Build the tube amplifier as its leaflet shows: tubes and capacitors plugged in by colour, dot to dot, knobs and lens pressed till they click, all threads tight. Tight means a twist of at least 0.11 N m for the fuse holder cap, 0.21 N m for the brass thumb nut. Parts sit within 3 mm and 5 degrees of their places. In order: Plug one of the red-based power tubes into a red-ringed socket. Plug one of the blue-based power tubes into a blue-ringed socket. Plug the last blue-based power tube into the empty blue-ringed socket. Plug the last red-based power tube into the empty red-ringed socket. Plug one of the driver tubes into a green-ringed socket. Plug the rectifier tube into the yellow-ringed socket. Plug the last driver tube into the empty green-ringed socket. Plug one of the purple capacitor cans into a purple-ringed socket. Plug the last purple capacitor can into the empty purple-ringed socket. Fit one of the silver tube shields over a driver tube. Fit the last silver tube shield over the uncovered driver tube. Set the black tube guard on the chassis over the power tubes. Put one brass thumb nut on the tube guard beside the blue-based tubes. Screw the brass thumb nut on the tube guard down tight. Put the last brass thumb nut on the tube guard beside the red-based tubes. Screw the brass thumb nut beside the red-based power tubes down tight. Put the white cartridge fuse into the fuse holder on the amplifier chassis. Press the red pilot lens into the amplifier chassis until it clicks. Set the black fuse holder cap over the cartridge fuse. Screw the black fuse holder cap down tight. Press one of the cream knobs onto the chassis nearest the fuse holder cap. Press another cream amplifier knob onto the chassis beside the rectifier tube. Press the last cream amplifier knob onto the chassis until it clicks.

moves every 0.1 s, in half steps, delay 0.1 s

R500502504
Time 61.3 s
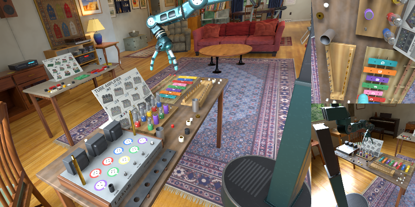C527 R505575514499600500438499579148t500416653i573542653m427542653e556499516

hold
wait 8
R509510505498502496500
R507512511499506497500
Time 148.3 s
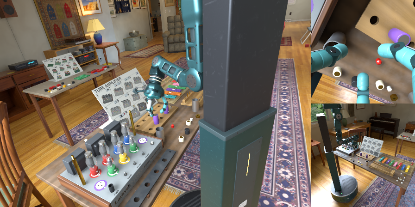C527 R485619463492599508550497586048t500468652i528516652m472516653e533564417

R535514617491536492500
R531514616490532494500
R527516614493530496500
R526520609498528496500
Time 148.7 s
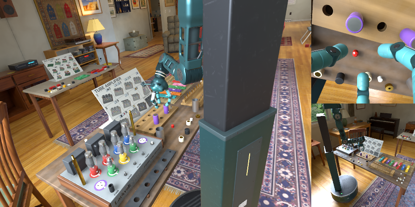C527 R493622488498600501572501570048t500468652i528516652m472516653e526562436

R522530592499522497500
R515538572501516498500
R508538545503510499500
R502534520
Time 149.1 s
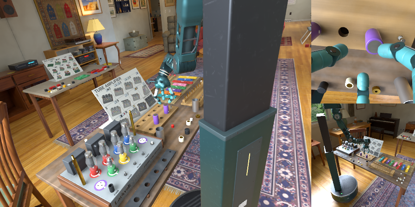C527 R498628508500600499583501556048t500468652i528516652m472516653e524557454

R501520505
hold
hold
hold
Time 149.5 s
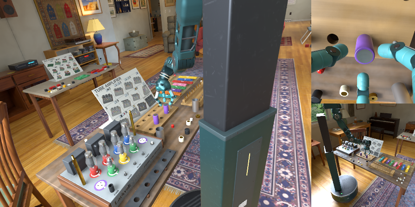C527 R498633510500600500584500555048t500468652i528516652m472516653e524555458

R500514500t500502500i498499500m503498500
R501528503t500504500i496497500m505497500
R501530503
R500524500t500504501i496497500m505497500
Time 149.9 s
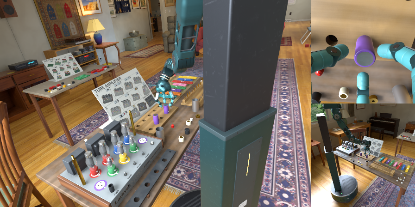C527 R498636510500600500583500555044t500469652i526515653m474515653e524554459

R500516500t500504501i496497500m505497500
R500506500t500505500i496497500m505497500
Rt500506500i496497500m505497500
Rt500506500i495497500m505497500
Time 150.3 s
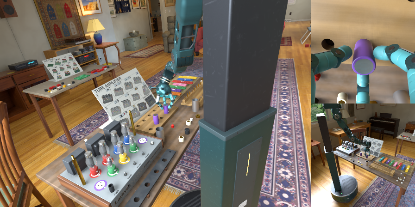C527 R498639511500600500583500555032t500475653i521512653m480512653e523553461

Rt500505500i500500499m501500500
Rt500505498i493496497m508496497
R500502500t500513493i482489490m519489489
R500498500t500521488i472484482m529484481
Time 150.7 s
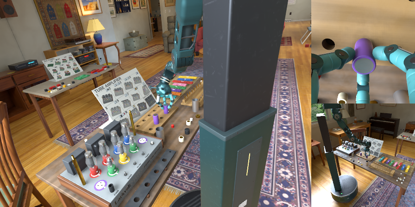C527 R498639511500600500584500555028t500479653i520512653m481511653e523553461

R500484500t500523487i470483480m530483479
R499466497t500522488i471483481
R500450481
R501442456
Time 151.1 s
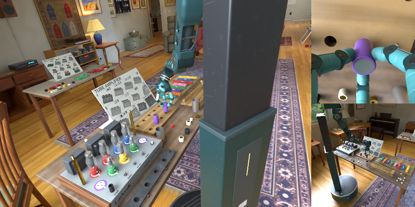C527 R498634510500600501584500555025t500480652i519511652m482510652e524555459

R497446426
R495454404
R488464391
R482470387
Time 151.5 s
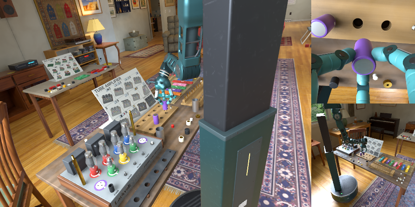C527 R497623494500600501584500555025t500480652i519511652m482510652e526561441

R474478387
R469482388
R460484392
R453486395
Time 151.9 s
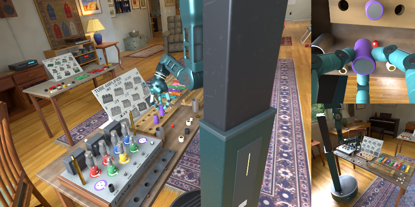C527 R491619469500600501584499555025t500480652i519511652m482510652e531564420

R447488398
R440492401
R433498406
R430506414
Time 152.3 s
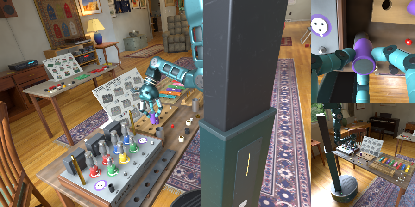C527 R479616447501600501583499555025t500480652i519511652m482510652e540563410

R435518429
R444526446
R462532466
R480532483
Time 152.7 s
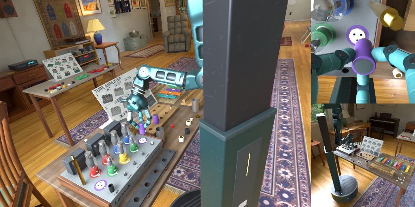C527 R467620433500600501583499555025t500480652i519511652m482510652e542563415

R491520495
hold
Ri471484482m530484480
Ri471484482m530484480
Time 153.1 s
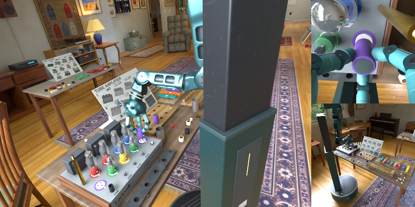C527 R465624432500600500584500555025t500480652i519511652m482510652e541563416

Ri471484482m530484480
R502502501i471485482m530484480
R504504500i471485482m530485480
R504508500i471485482m530485480
R502510501i471485482m530485480
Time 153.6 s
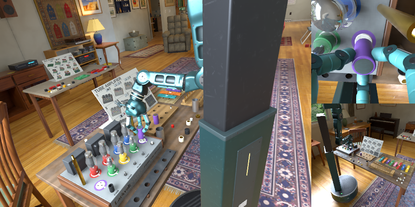C527 R466625432500600500583500555025t500480652i519511652m482510652e541563416

R500510500i471485482m530485480
R500510500i471485482m530485480
R500512500i471485482m530485480
R500512500i471485482m530485480
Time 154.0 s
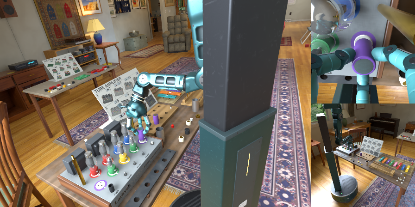C527 R466627432500600500583500555025t500480652i519511652m482510652e541563416

R500510500i471485482m530485480
R500510500i471485482m530485480
R500512500i471485482m530485480
R500516500i471485482m530485480
